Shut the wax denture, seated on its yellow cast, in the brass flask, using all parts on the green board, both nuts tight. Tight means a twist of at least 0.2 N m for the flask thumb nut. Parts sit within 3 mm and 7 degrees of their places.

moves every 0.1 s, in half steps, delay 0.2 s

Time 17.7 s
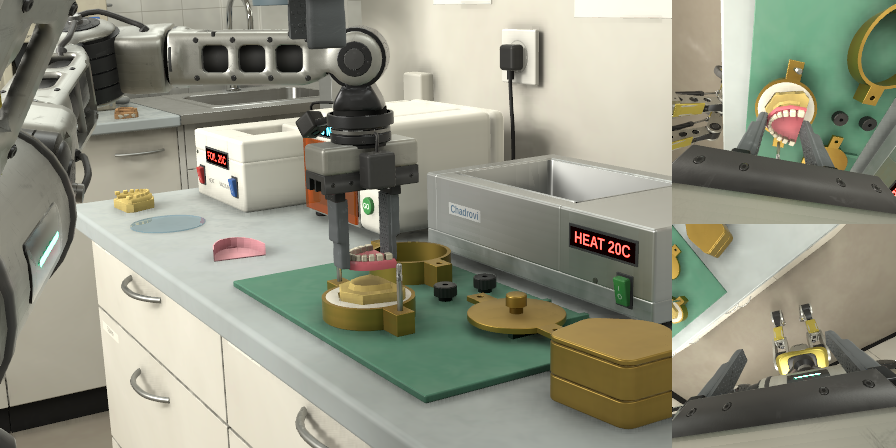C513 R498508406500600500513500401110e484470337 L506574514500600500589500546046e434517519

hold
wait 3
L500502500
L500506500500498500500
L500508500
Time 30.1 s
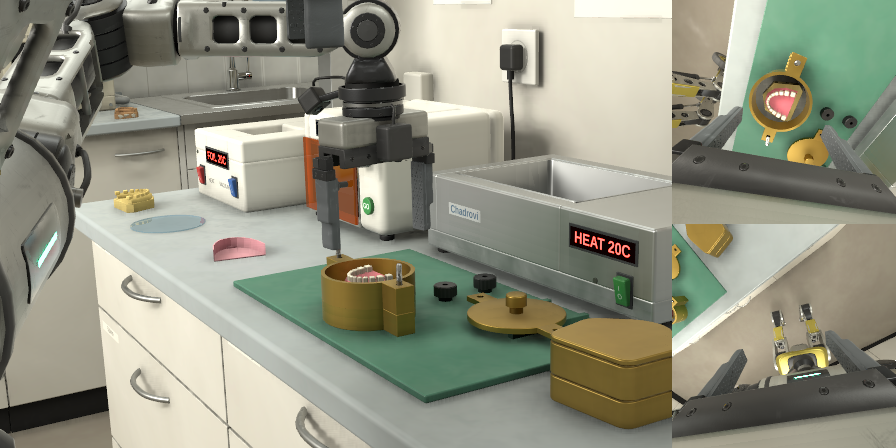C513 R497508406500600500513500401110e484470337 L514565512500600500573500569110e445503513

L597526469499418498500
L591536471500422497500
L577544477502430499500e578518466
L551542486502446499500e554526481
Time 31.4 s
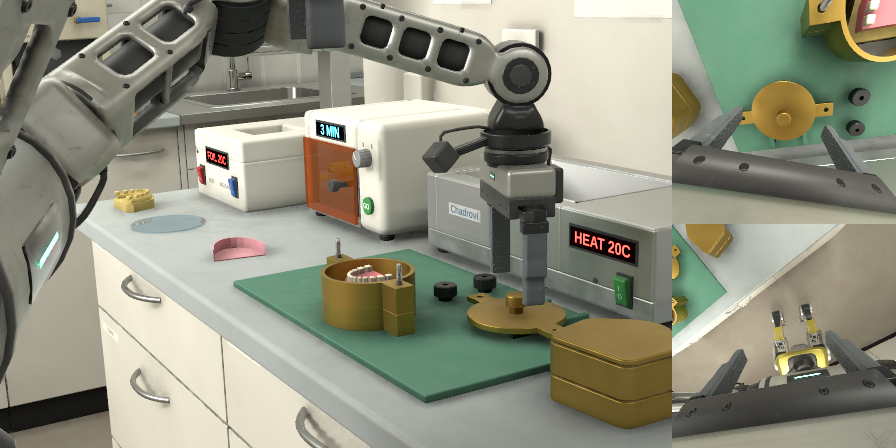C513 R498508406500600500513500401110e484470337 L544578503500600500489500599110e475502500

L500510500500500500460
L500522500500500500460
L500528500500500500460
L500526500500500500470
L500518500
L500510500
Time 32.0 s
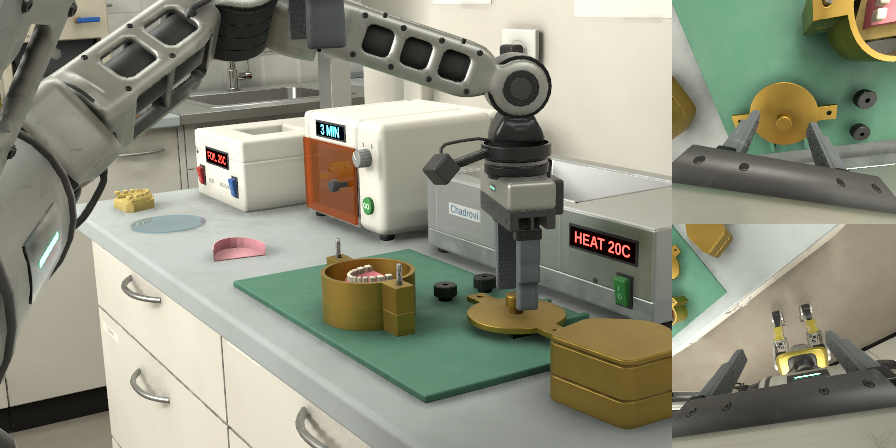C513 R498508406500600500513500401110e484470337 L544581503500600500489500599066e476504500

hold
hold
hold
L500500500500500500469
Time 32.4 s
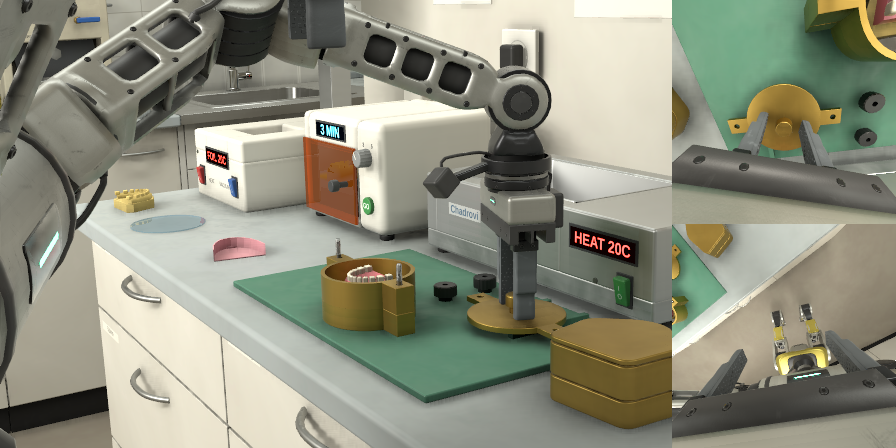C513 R498508406500600500513500401110e484470337 L544584503500600500489500599045e476505500

hold
hold
hold
L500492500
L500478500
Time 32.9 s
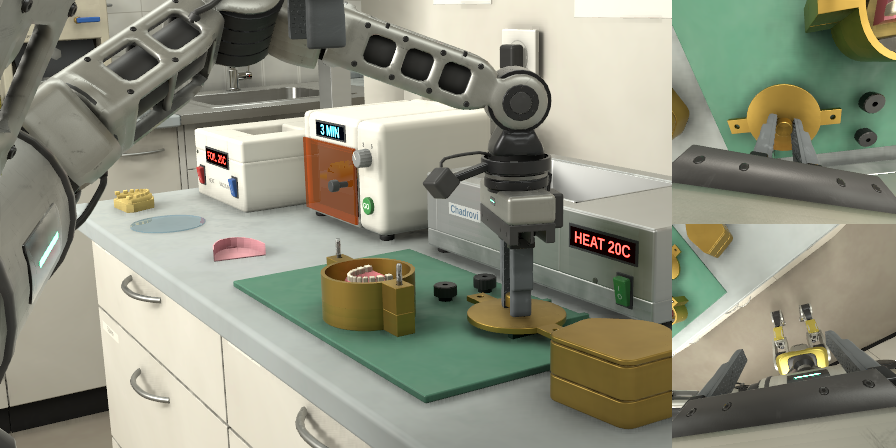C513 R498508406500600500513500401110e484470337 L544584503500600500489500599021e476505500

L496454501
L484428506
L463416512
L442422517500498500500
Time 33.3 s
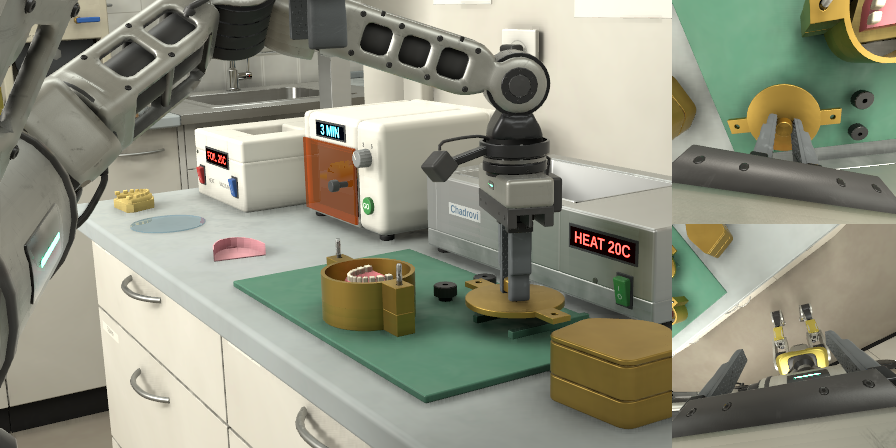C513 R498508406500600500513500401110e484470337 L543578503500600500489500599021e475503501

L425438523
L415454529500498500500
L408468530500498500500e405500532
L405482530
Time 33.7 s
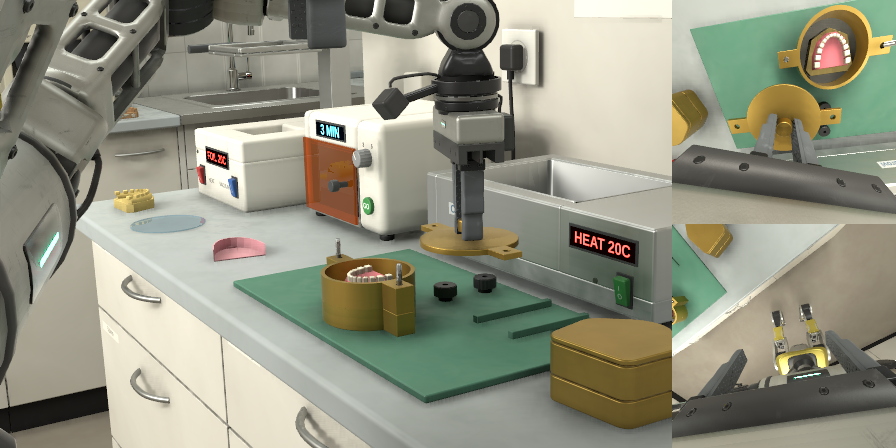C513 R498508406500600500513500401110e484470337 L528562508500600500487500599021e456497507

L411498527501498502500
L424514524
L446524516
L475526508
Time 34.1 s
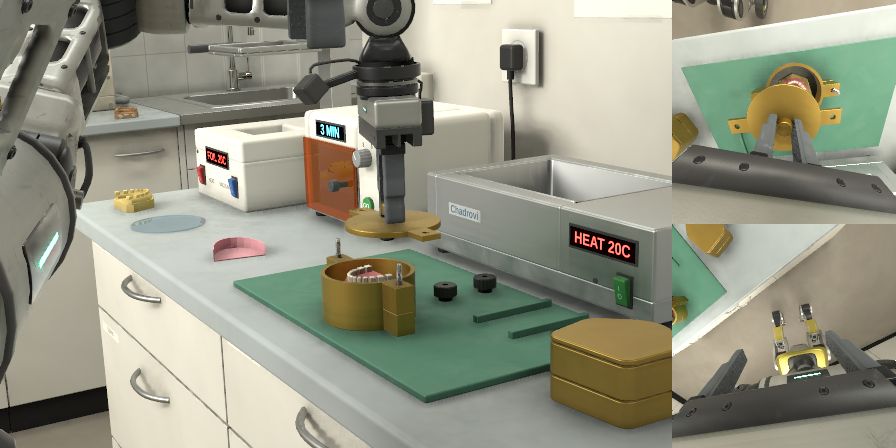C513 R498508406500600500513500401110e484470337 L511561513501600500486500599021e441500512

L493520501
hold
hold
hold
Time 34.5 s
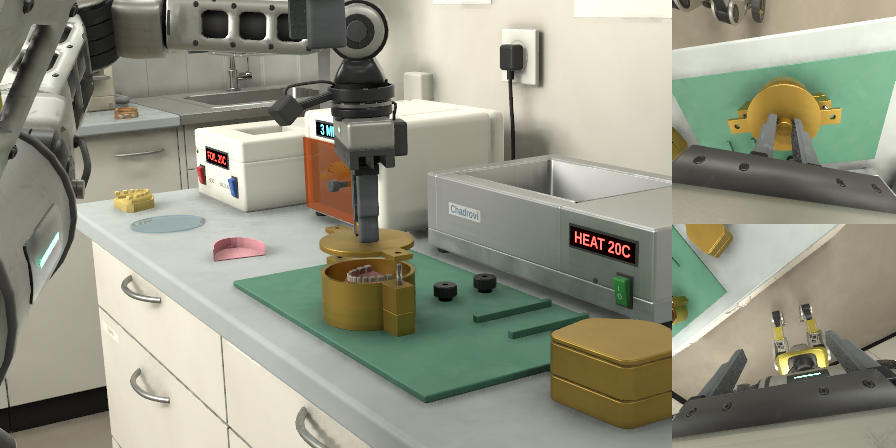C513 R498508406500600500513500401110e484470337 L506566515500600500486500599021e434507515

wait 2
L500500500
L500502500500498500500
L500504500
L500504500
L500506500
